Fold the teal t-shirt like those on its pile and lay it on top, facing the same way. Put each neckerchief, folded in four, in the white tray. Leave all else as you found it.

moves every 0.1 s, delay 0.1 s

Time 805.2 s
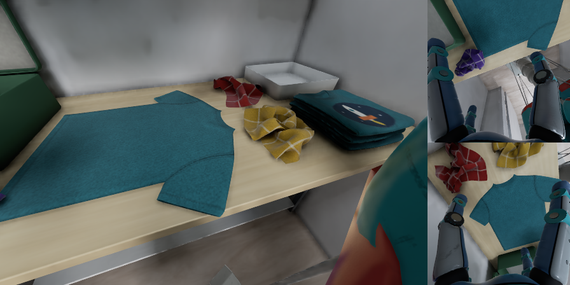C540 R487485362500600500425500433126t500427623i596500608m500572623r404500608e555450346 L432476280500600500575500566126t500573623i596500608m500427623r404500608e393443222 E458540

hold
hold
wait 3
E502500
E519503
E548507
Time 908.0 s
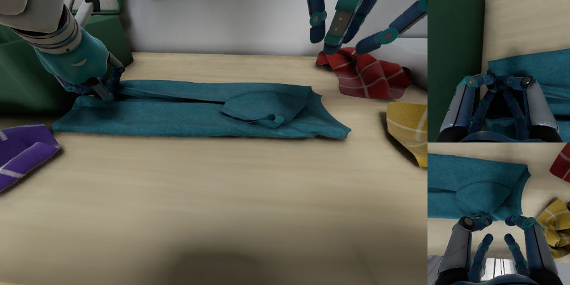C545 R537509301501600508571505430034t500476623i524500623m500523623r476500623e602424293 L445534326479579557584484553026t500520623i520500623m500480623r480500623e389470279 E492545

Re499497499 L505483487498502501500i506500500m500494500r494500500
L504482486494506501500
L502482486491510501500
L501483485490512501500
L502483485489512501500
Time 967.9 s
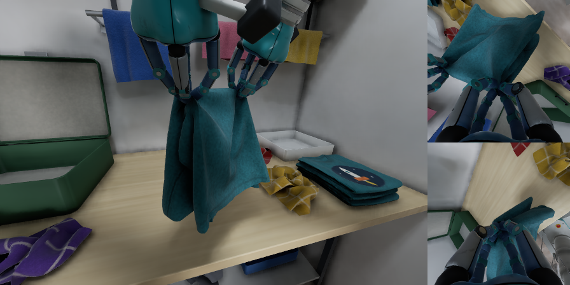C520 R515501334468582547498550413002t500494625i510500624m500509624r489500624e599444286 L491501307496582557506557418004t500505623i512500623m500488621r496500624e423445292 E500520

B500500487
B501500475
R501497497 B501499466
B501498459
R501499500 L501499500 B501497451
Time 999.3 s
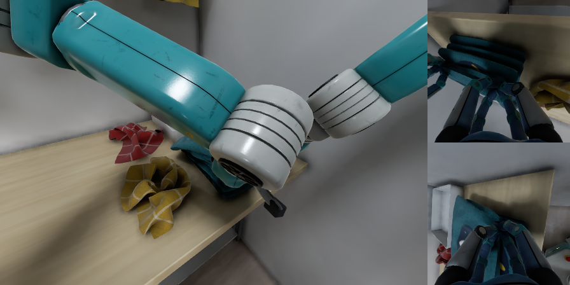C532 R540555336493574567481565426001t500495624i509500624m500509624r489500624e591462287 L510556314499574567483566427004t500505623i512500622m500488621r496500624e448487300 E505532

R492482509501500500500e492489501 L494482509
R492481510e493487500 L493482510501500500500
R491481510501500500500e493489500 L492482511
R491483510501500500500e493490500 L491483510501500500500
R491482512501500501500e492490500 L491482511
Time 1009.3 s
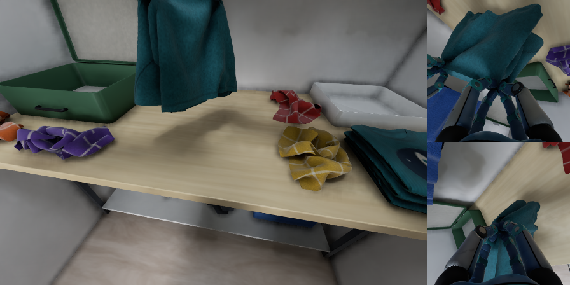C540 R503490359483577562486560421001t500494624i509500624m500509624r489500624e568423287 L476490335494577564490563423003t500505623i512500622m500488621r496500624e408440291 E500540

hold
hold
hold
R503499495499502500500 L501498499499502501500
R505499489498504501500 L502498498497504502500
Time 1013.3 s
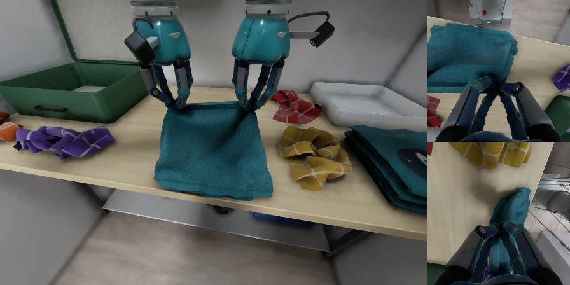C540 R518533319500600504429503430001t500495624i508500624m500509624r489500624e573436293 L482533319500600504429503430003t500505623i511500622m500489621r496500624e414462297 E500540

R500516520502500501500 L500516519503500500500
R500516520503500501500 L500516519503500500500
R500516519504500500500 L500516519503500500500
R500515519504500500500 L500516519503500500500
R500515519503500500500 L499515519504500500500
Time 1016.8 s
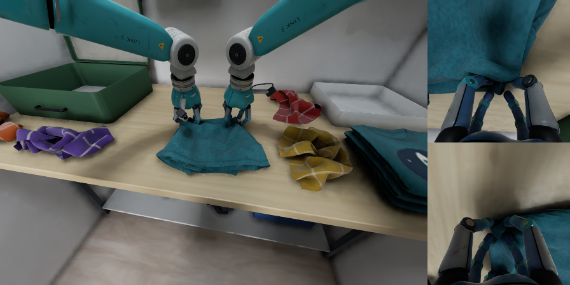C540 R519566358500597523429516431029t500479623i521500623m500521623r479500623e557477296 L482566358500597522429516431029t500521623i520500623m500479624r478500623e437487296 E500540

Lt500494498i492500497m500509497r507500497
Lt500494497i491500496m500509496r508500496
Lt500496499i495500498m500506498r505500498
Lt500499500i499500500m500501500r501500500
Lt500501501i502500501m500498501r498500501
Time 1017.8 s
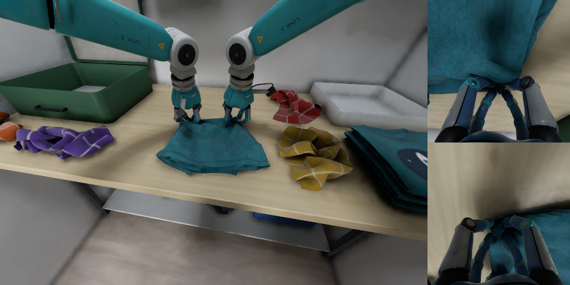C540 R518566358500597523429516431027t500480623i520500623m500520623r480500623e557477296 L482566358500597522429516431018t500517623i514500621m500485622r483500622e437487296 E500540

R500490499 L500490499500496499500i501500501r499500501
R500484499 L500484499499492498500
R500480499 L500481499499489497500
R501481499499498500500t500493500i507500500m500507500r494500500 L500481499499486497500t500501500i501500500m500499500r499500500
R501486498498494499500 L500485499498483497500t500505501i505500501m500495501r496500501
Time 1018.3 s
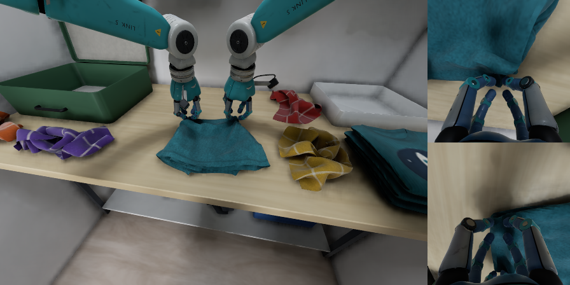C540 R518559358500597523429516431027t500480623i520500623m500520624r480500623e559472297 L482560358500598521440517422019t500517623i516500622m500484622r481500623e436484297 E500540

R501490497498492499500t500495500r494500500 L500490498498482498500t500508501i509500501m500491501r493500501
R501491495498491499500r497500500 L500491497498483498500t500508500i510500500m500490500r493500500
R501491493497490499500 L499491495498483498500i507500500m500493500
R502491492497490499500 L498491494498482498500
R503492491497490499500 L498492493498482498500t500501500
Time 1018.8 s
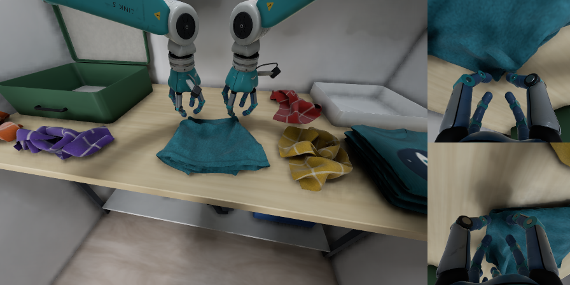C540 R519555356499598518442514420040t500474623i527500623m500527624r474500623e562468298 L482555357498599517469515406038t500526623i526500623m500474623r474500623e435480298 E500540

R503492490497490499500 L497492493498483498500
R503493489498490499500 L497493492498483498500
R503494488498490499500 L497494491497482498500
R504494487497490499500 L497494490497482498500
R504494487497490499500 L497494490498483498500
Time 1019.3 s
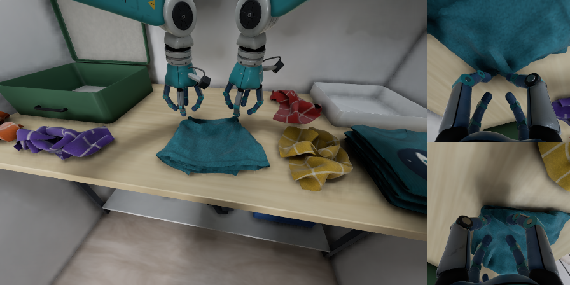C540 R521552350497599513459511409040t500474623i527500623m500527624r473500623e567464298 L480552353496599511503511401039t500526623i526500623m500473623r474500623e433478298 E500540

R504495487497491499500 L496495490498483499500
R504495486497491498500 L496495490498483498500
R504496486497490498500 L496495490498482498500
R504496486497490499500 L496497490498482498500
R505496486497490499500 L496497490498483498500
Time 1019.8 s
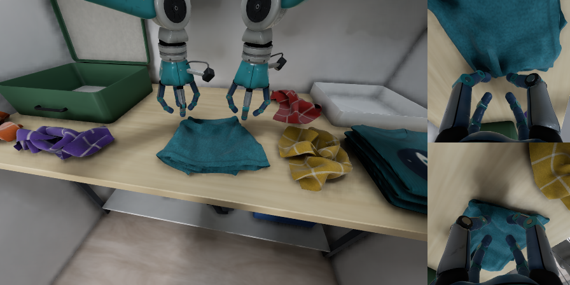C540 R523550343498600507477506403040t500474623i527500623m500527624r473500623e571461298 L478550348497600506536507407039t500526623i526500623m500473623r474500623e428477298 E500540

R504497487498490499500 L497497490498483498500
R504498488498490499500 L496497490498482498500
R504498488497490499500 L496498490497482498500
R503498488497490499500 L497498491498483498500
R503499490498491499500 L497498492499483499500
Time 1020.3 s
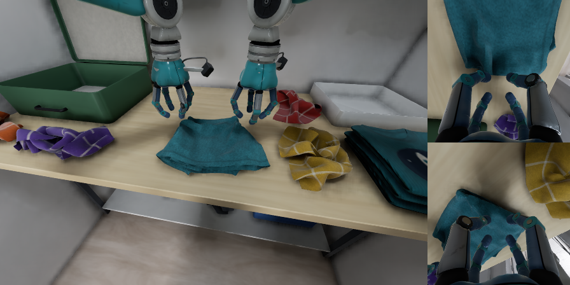C540 R525549337499600501496501400040t500474623i527500623m500527624r473500623e575458298 L476549343499600501565501424039t500526623i526500623m500473623r474500623e423476298 E500540

R503499490499491499500 L497499492499482500500
R503499490500491500500 L496499492500482500500
R503499491500490500500 L496499492500482500500
R503499491500490500500 L497499492500483500500
R503499491500491500500 L497500492500483500500
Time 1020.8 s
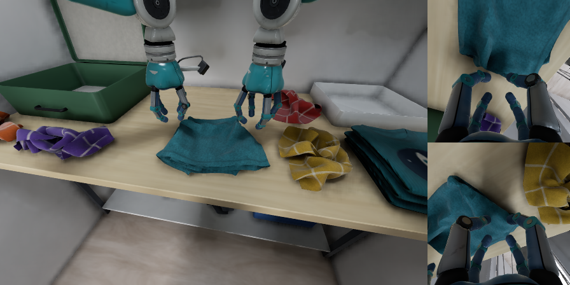C540 R527549332500600500514500401040t500474623i527500623m500527624r473500623e578457297 L475549339500600500587500450039t500526623i526500623m500473623r474500623e418476297 E500540

R503500491500491500500 L496500492500482500500
R503500491500491500500 L496500492500482500500
R503500491500491500500 L496501492500482500500
R503501491500490500500 L497501492500482500500
R503501491500490500500 L497501492500482500500
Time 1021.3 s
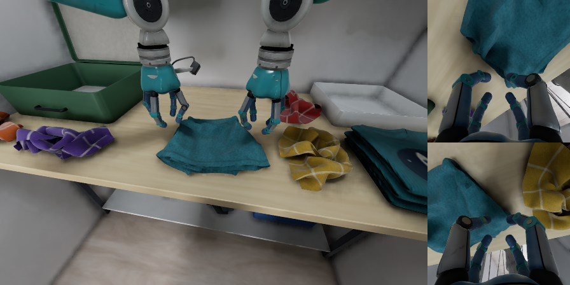C540 R528550327500600500531500405040t500474623i527500623m500527624r473500623e581456297 L472550335500600500598500482039t500526623i526500623m500473623r474500623e414476297 E500540

R503502491500491500500 L496501492500482500500
R503502491500491500500e502496499 L496501492501483500500
R503502491500491500500e502496499 L496502492501483500500
R503501491500490500500 L496502492500482500500
R503502492500490500500 L496503492500482500500
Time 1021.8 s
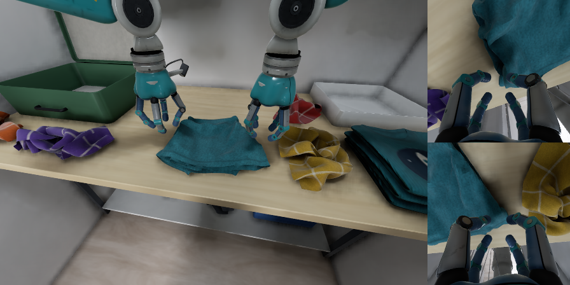C540 R530552323500600500548500412040t500474623i527500623m500527624r473500623e583455296 L470552331500600500599500516039t500526623i526500623m500473623r474500623e411477296 E500540

R503503492500491500500 L496503492500482500500
R502504492500491500500 L496503492500482500500
R502504492500491500500 L496503492500483500500
R503504492500491500500 L497504492500483500500
R503503493500492500500 L497504493500484500500
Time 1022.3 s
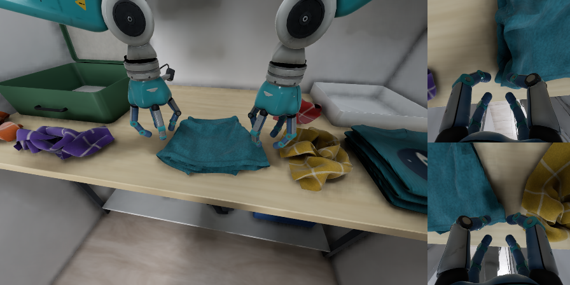C540 R531554319500600500563500422040t500474623i527500623m500527624r473500623e585456296 L468554327500600500588500548039t500526623i526500623m500473623r474500623e407478294 E500540

R502503494500493500500 L497503494500487500500
R501502496500495500500 L497501496500491500500
R501501497500497500500 L499500497500494500500
hold
L500499499
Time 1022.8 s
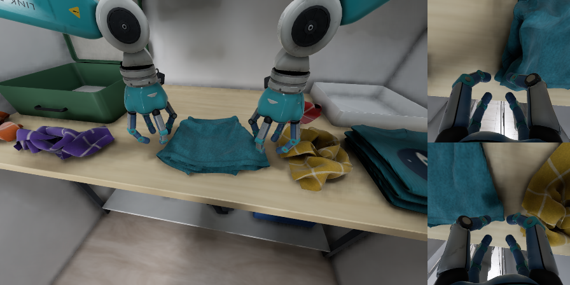C540 R532556316500600500570500429040t500474623i527500623m500527624r473500623e586457296 L467556325500600500577500564039t500526623i526500623m500473623r474500623e405480294 E500540

hold
hold
R500501499 L502500497
R501504499 L504502495
R501507499 L506504492
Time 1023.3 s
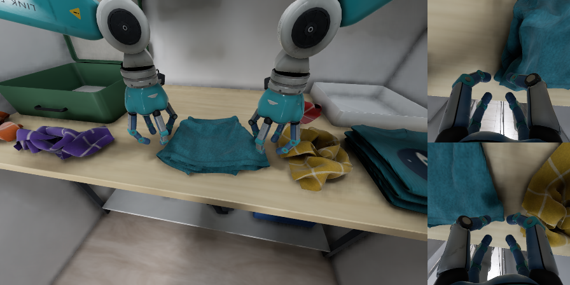C540 R532557316500600500570500429040t500474623i527500623m500527624r473500623e586457296 L467556324500600500577500564039t500526623i526500623m500473623r474500623e406480294 E500540

R501509499 L506506491
R501511498 L506508492
R500512499 L505510494
R500512499 L502511496
R500512499 L500512498
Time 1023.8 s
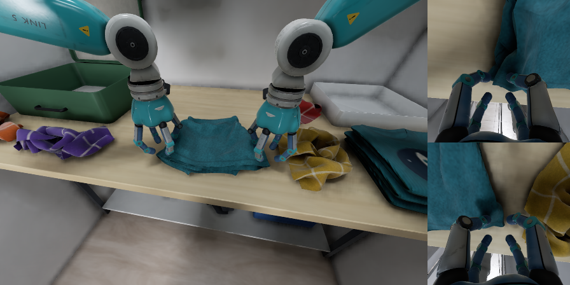C540 R533563316500600500570500429040t500474623i527500623m500527624r473500623e585461297 L470561321500600499577500564039t500526623i526500623m500473623r474500623e407483294 E500540

R500512499 L500512499
R500510499 L500511499
R500508499 L500508500
R500505500 L500505500
L500502499
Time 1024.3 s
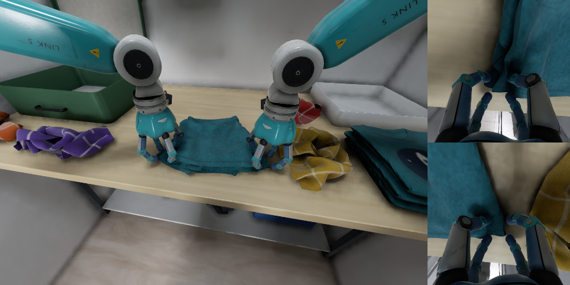C540 R533569316500600500570500429040t500474623i527500623m500527624r473500623e583466297 L470567321500600500577500564039t500526623i526500623m500473623r474500623e409487293 E500540

R500500499
Lt500501500
hold
Rt500499501
Rt500504501i495500500m500494500r505500500 L500499499t500495500i495500500m500505500r504500500
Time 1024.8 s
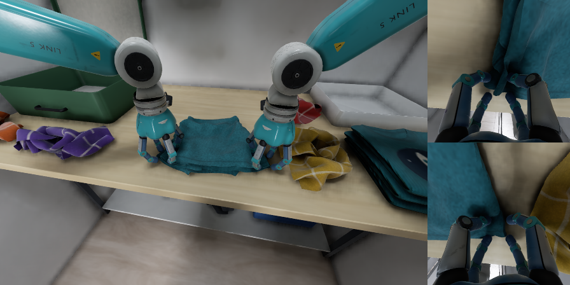C540 R533570316500600500570500429040t500474623i527500623m500527624r473500623e583467297 L470568321500600500577500564040t500527623i526500623m500473623r474500623e409487293 E500540

R500499500
Rt500506500i495500500m500494500r505500500 L501499500i495500500r504500500
R499499500t500506500i495500500m500494500r505500500 Lt500495500i495500500m500505500r505500500
Rt500506500i495500500m500494500r505500500 L501499500i495500500m500505500
R499499500t500506500i495500500m500494500r506500500 L501499500t500495500i495500500m500505500r505500500
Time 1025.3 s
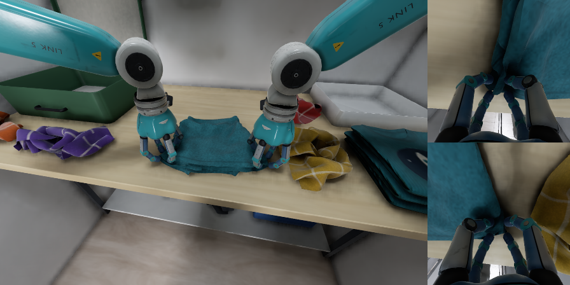C540 R532570317500600500570500429025t500481624i521500623m500520624r479500623e583467297 L471568321500600500577500564027t500520623i521500623m500479623r479500623e409487293 E500540

Rt500506500i495500500m500493500r506500500 L501498500t500495500i495500500m500505500r505500500
R500498500t500506500i494500500m500493500r506500500 L501498500t500495500i495500500m500505500r505500500
R499498501t500506499i494500499m500493499r506500499 L501499500t500495500i494500500m500505500r505500500
Rt500507499i494500499m500493499r506500499 L501499500t500495500i494500500m500505500r505500500
Rt500506499i494500499m500493499r506500499 Lt500495500i494500500m500506500r505500500
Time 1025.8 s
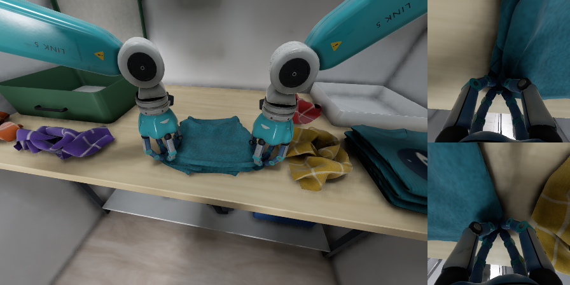C540 R532570317500600500570500429008t500489624i513500623m500511624r487500623e583467297 L471568321500600500577500564014t500513623i514500624m500486623r485500623e410487293 E500540

R500499500t500506500i495500500m500494500r505500500 L501499500t500495500i494500500m500506500r506500500
R499499500t500506499i495500500m500493501r505500500 Lt500494499i493500499m500506499r506500499
R499499500t500502499i493500500m500492501r506500500 L501498500t500494499i492500499m500507499r506500499
Ri492500499m500491499r508500499 Lt500493499i490500501m500508499r507500499
Ri490500500r510500501 Lt500498499i493500500m500509500r507500499
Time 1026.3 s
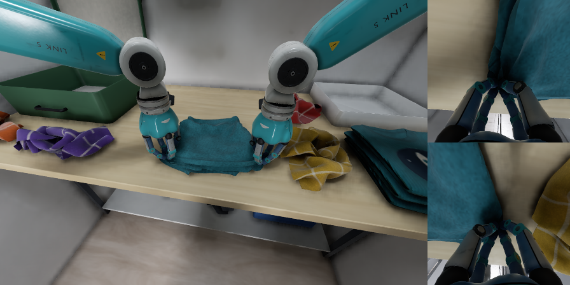C540 R532569318500600500570500429001t500490625i511500625m500505627r491500625e582467297 L472568322500600500577500564006t500509625i510500626m500490625r490500624e410487293 E500540

Ri488500499r510500499 Li496500496m500509500r509500500
Rt500509495i484500494m500489495r514500494 Lm500504497r511500500
Rt500519488i472500478m500471482r529500478 Lt500486493i477500488m500521487r520500489
Rt500527480i461500461m500457465r540500462 Lt500476485i461500475m500535472r532500472
Rt500527478i460500455m500454456r543500454 Lt500469476i451500459m500544457r540500456
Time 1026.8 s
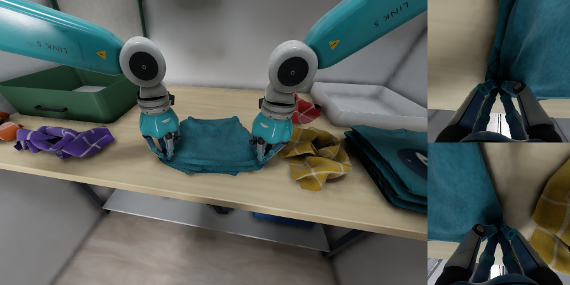C540 R532569318500600500570500429000t500495622i507500627m500504627r494500628e582467297 L472568322500600500577500564003t500509624i508500627m500492626r493500627e410487293 E500540

Ri460500458m500454457r543500456 Li451500456r539500458
R500500500t500523481i462500461 L500500499m500541459r538500460
Rr542500458
Lr538500461
Ri461500460
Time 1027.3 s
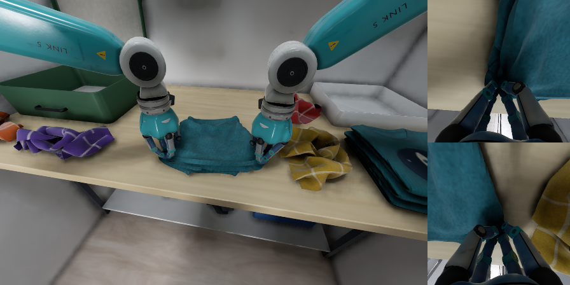C540 R532569318500600500570500429000t500498621i506500625m500504627r494500626e582467297 L472568322500600500577500564001t500508624i507500628m500494625r494500624e410487293 E500540

R500499499 L500498500
R500496500 L501496500
R500492501 L501493500
R499489502 L501489501
R499486502 L502486502
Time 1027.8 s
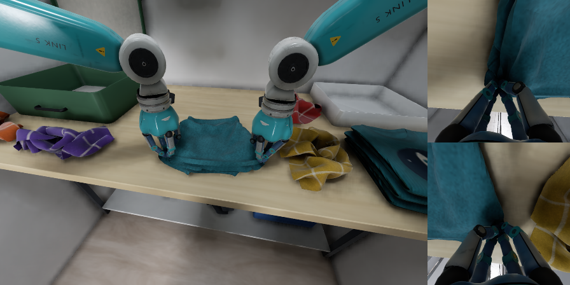C540 R532568318500600500570500429000t500498621i506500625m500504627r494500626e583466297 L472566322500600500577501564001t500508624i507500628m500494625r494500624e410487293 E500540

R500484503 L502485502
R500483504 L502484503
R499483504 L501484504
R499483505 L501484505
R500483506m500456456r540500457 L502485505
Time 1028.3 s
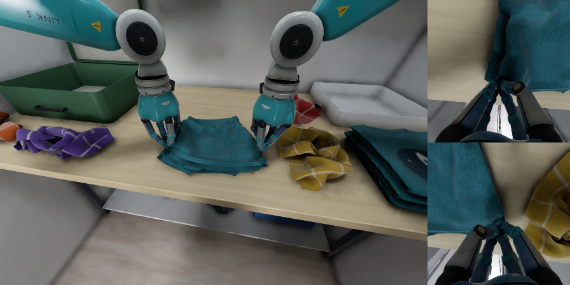C540 R531559321500600500570500429000t500498621i506500625m500504627r494500626e584462297 L473559324500600500577500564001t500508624i507500628m500494625r494500624e410483294 E500540

R500484506m500462455 L502486506
R500486506t500519485i465500468m500466463r536500465 L502487506
R500488505t500513490i473500478m500473475r528500476 L502489505
R500490504t500507496i482500487m500482486r519500486 L501491504
R500493502t500500499i492500495m500492494r509500494 L501493503
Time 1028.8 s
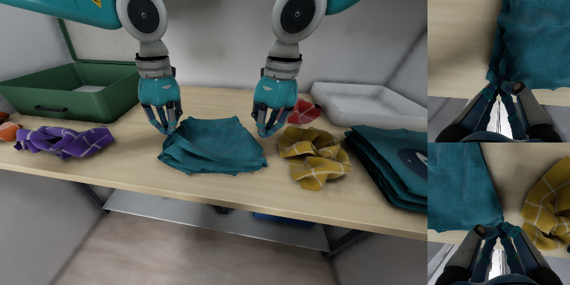C540 R531552324500600500570500429000t500498620i506500625m500505625r494500625e585458296 L474552327500600500577500564001t500508624i507500628m500494625r494500624e412479295 E500540

Rt500499500i493500496m500494495r507500495
Ri493500496m500493495
hold
Li451500455
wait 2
Ri493500496 Lr537500462
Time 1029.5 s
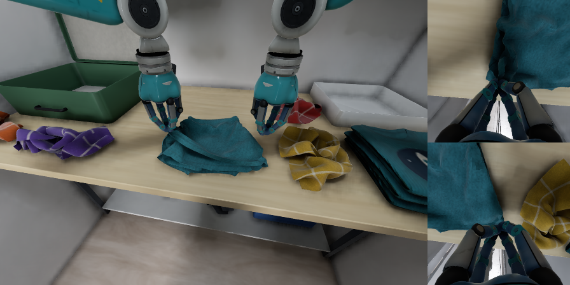C540 R531552325500600500570500429000t500497620i508500625m500507624r492500625e585457296 L474551328500600500577500564001t500508624i507500628m500494625r494500624e412479296 E500540

Rt500499500r508500496
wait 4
R500498500
Rm500493496
hold
hold
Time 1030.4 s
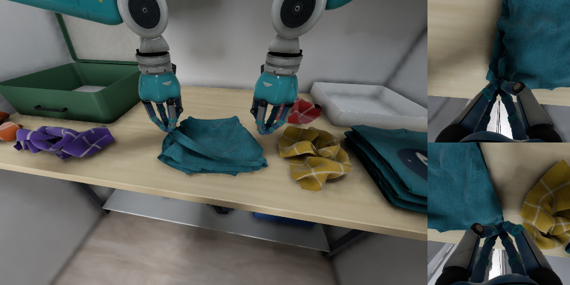C540 R531551325500600500570500429000t500496620i508500624m500506624r492500625e585457296 L474551328500600500577500564001t500508624i507500628m500494625r494500624e412479296 E500540

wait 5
Ri494500497
hold
hold
hold
hold
Rt500499500
Rr507500496
hold
hold
R500499498
R500500497t500495502i500500499m500499498r501500498
R500501496t500484503i512500500m500512500r489500500
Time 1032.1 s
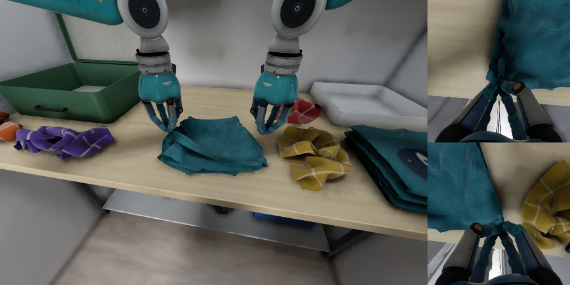C540 R531551325500600500570500429000t500496619i508500624m500506624r492500625e585457296 L474551328500600500577500564001t500508624i507500628m500494625r494500624e412479296 E500540

R499502496t500477503i521500500m500521500r480500500
R499503495t500481501i520500500m500521500r480500500
R500503494t500490500i513500500m500514500r487500500
R500503494i505500499m500506500r494500499e498498500
R499503494i501500499m500502500r499500499
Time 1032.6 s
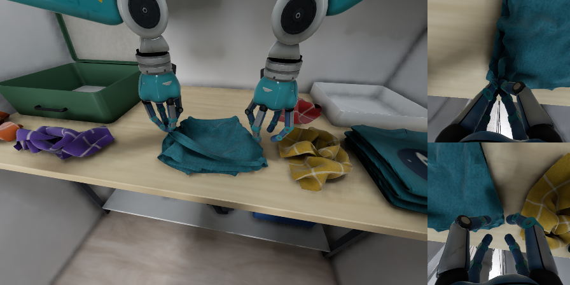C540 R531553322500600500570500429040t500473622i528500624m500526623r473500624e585458296 L474551328500600500577500564001t500508624i507500628m500494625r494500624e412479296 E500540

R498503495t500500501
R500503495t500501501i499500500
R500503494
R500503494i499500500m500499500
R499503495r501500500
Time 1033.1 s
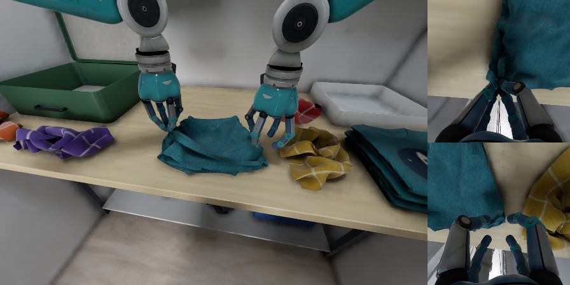C540 R531555320500600500570500429042t500473623i528500624m500528623r472500623e584458296 L474551328500600500577500564001t500508624i507500628m500494625r494500624e412478296 E500540

R499502495i499500500
R500501496
R500501497
hold
hold
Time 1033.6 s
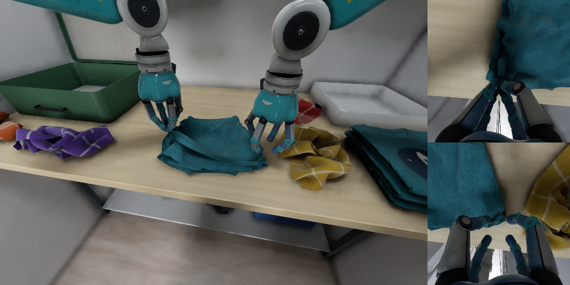C540 R531557318500600500570500429041t500473623i527500623m500527623r473500623e584458297 L474551328500600500577500564001t500508624i507500628m500494625r494500624e412478296 E500540

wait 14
R500500499
R499502499
R499505500
R498507500
R498509499
